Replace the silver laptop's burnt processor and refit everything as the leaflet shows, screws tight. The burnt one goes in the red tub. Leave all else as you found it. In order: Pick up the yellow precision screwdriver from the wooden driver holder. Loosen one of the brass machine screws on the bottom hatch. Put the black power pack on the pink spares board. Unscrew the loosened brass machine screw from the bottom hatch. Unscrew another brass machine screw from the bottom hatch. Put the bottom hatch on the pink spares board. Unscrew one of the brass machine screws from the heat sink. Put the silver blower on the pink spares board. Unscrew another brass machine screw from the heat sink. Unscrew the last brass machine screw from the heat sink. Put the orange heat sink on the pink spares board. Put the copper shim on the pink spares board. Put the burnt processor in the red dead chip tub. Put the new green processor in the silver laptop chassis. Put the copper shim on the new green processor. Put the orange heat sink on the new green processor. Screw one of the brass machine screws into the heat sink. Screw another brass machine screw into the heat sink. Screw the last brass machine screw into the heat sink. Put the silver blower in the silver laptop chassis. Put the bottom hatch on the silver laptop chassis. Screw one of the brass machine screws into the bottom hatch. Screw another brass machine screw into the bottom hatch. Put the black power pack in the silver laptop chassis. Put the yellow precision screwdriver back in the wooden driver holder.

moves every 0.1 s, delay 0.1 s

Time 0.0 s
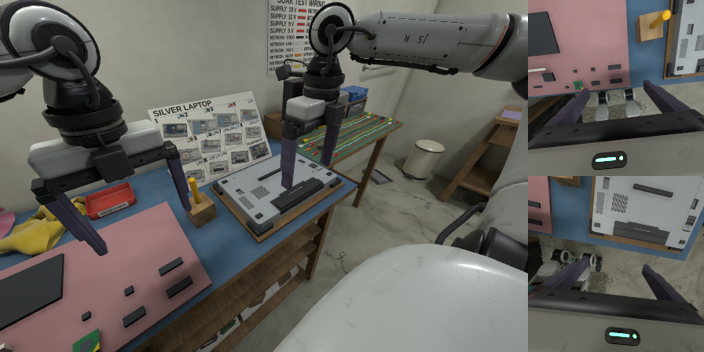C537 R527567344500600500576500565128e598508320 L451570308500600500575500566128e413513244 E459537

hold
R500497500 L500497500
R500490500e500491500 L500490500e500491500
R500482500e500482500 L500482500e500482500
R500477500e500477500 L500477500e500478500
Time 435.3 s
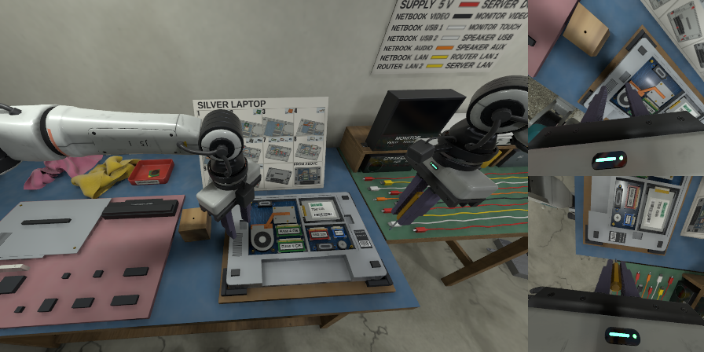C545 R581596315500600500494500600017e632542261 L483609316500600500558500581037e410532298 E500545

L437500506500491501500
L437500506500491501500
L437500506500491501500
L437500506500492501500e467498463
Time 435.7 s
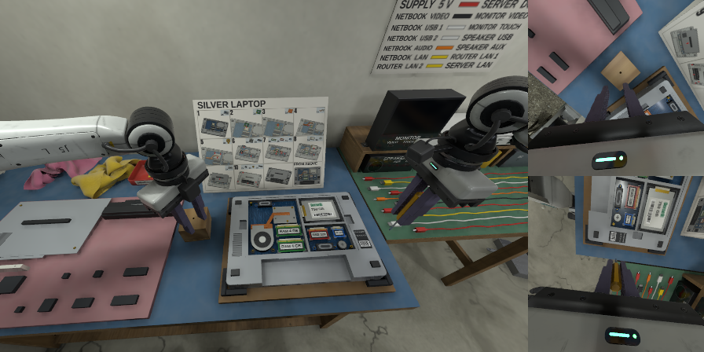C545 R581596315500600500494500600017e632542261 L456609318501600500546500589034e389533284 E500545

Re500500500 L438500505500492501500
L438500506500491500500
L437500506500491501500
L437501505499491501500
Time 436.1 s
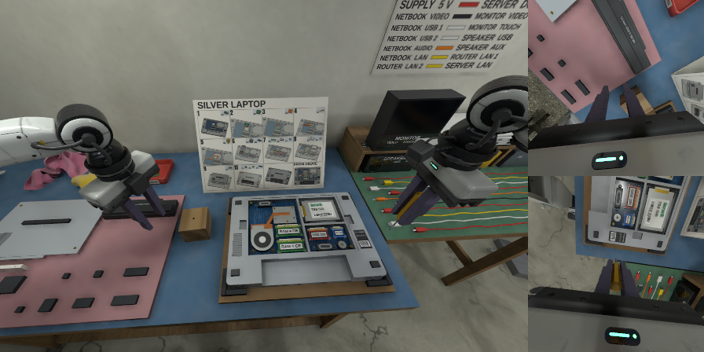C545 R581597315500600500494500600017e632542261 L428609321501600500535499594034e375533267 E500545

L438500506500491501500
L438500506500491501500
L437500506500491501500
L437500506500492501500
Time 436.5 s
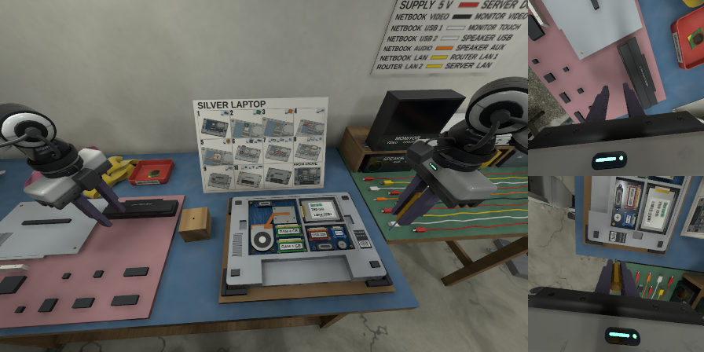C545 R581597315500600500494500600017e632542261 L401609323501600500521500598034e369535255 E500545

L437500506500492501500
L438500506500491501500
L438500506501491501500
L438500506501491501500
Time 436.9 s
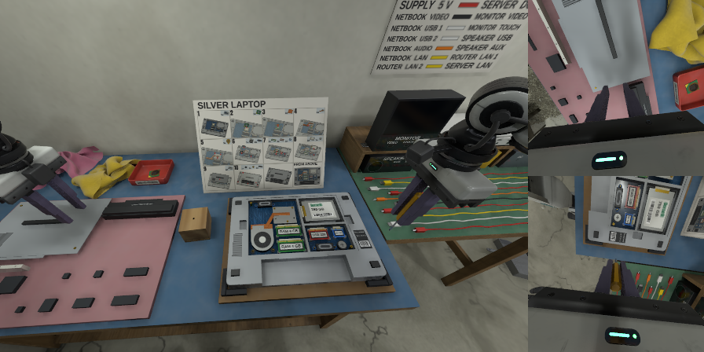C545 R581597315500600500494500600017e632542261 L373609326501600499509501600034e368536251 E500545

L443501506500492501500
L452502506500493501500
L467507505
L484515503501498501500
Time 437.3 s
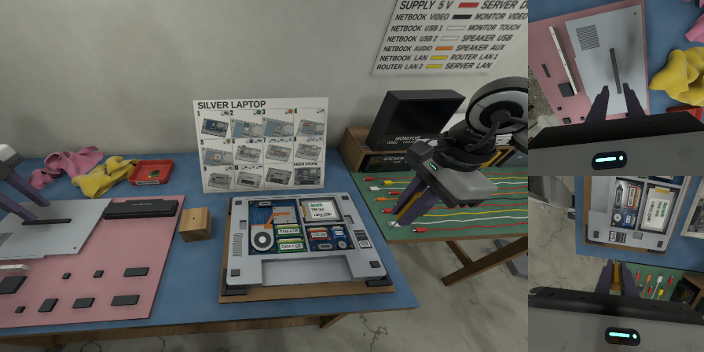C545 R581597315500600500494500600017e632542261 L348609328501600499496501600034e370537256 E500545

Re500500501 L495516502e502501504
hold
L500501501500500501500
hold
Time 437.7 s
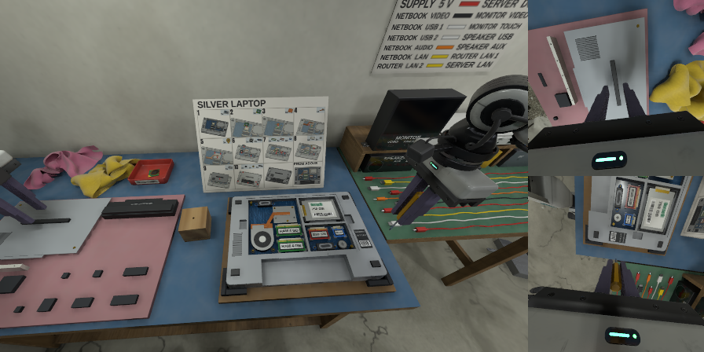C545 R581596315500600500494500600017e632541261 L344614328501600500495500600034e371537259 E500545

hold
hold
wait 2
L501508500500500500494
L501516500
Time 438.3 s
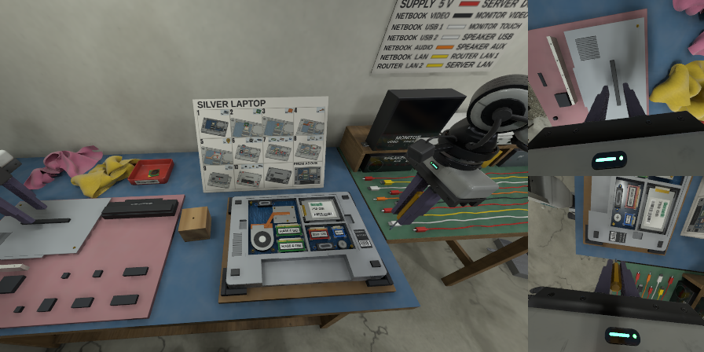C545 R581596315500600500494500600017e632541261 L344614328500600500494500600034e371537259 E500545

L500518500
L500515500
L500511500
L500507500
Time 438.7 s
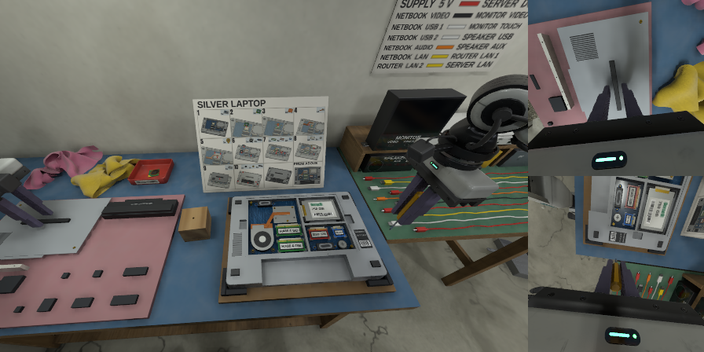C545 R581596315500600500494500600017e632541261 L344621328500600500494500600028e371539260 E500545

hold
L500501501
hold
hold
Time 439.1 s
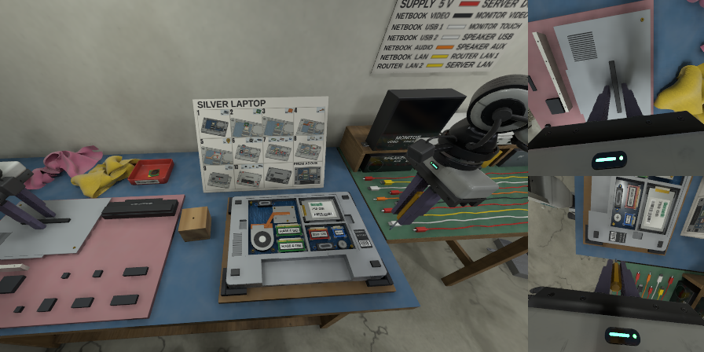C545 R581596315500600500494500600017e632541261 L344623328500600500494500600028e371540260 E500545

L500500500500500500472
hold
hold
hold
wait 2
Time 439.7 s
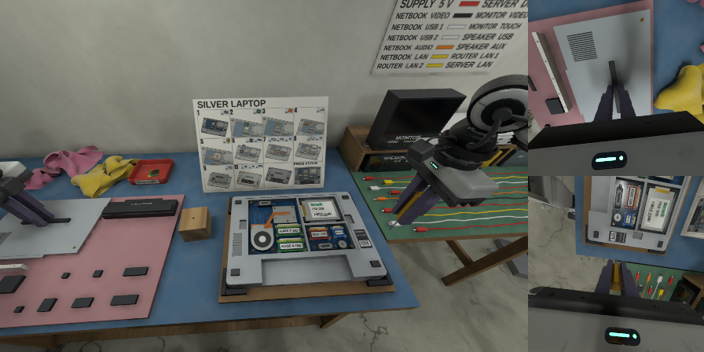C545 R581596315500600500494500600017e632541261 L344623328500600500494500600011e372540260 E500545

L500499500
L500497500
L500495500
L500493500
L500493500
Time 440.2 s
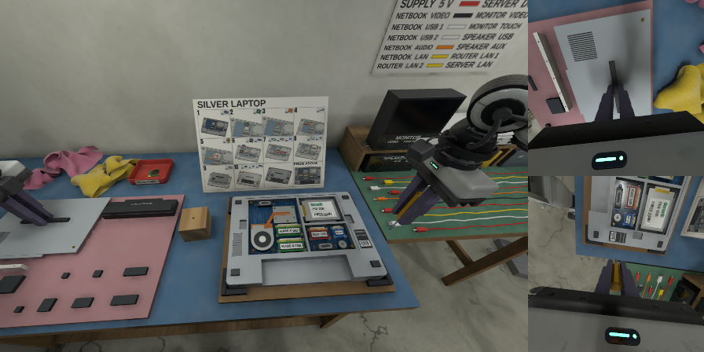C545 R581596315500600500494500600017e632541261 L344622328500600500494500600011e371539260 E500545

L500493500
L500494499
L500496499
L500498500
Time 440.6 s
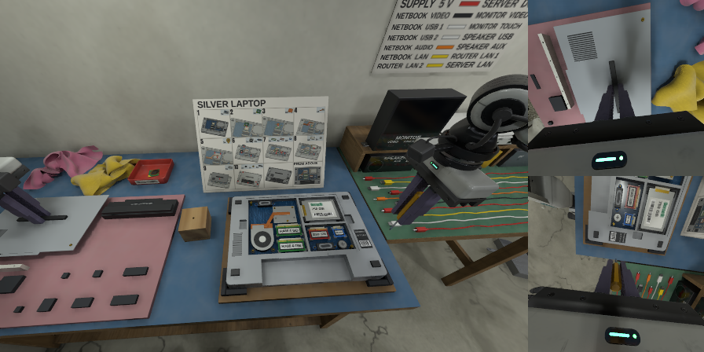C545 R581596315500600500494500600017e632541261 L344619328500600500494500600011e371539259 E500545

hold
hold
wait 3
L500490500
L500481500
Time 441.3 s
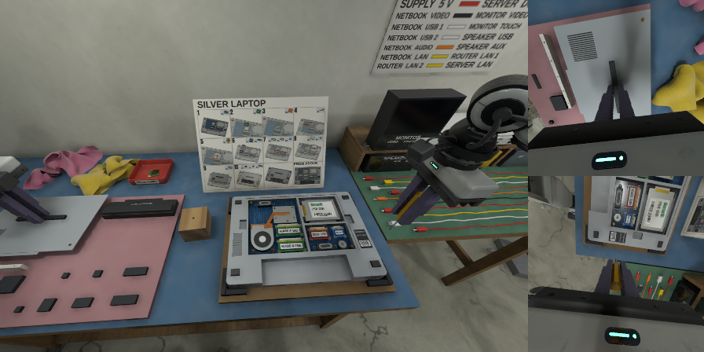C545 R581596315500600500494500600017e632541261 L344619328500600500494500600011e371538259 E500545

L501478500
L502479500
L505482500
L512486500
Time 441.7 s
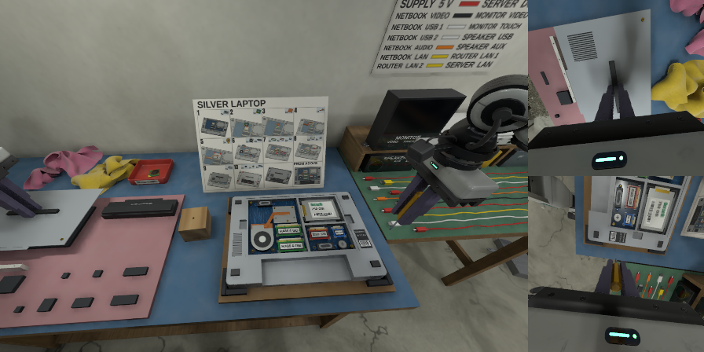C545 R581596315500600500494500600017e632541261 L344611328500600500494500600011e371536258 E500545

L527492500
L542496499
L553498499
L559499500
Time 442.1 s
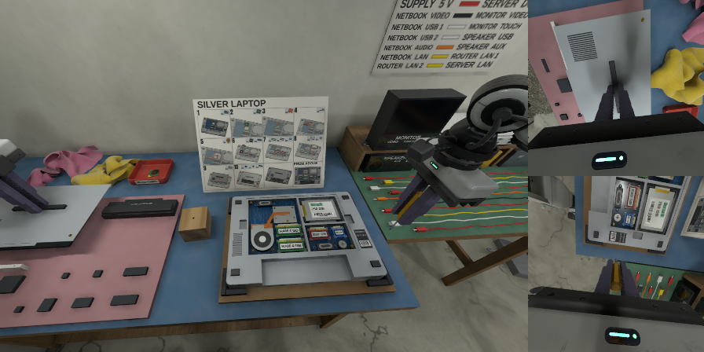C545 R581596315500600500494500600017e632541261 L356606328499600500494500600011e369535254 E500545

L562500500e501497502
L562500499e502496505
L562499500e504497510
L562500500e506498515
